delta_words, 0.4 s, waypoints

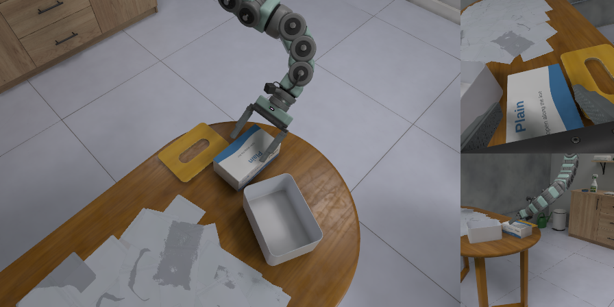R 53 802 541, -57 60 -56, -70 0 71, 110. Camera 896, 0 84 54, 100 0 0

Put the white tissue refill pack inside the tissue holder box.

R left 3 down 32 near 3 tipaway 0
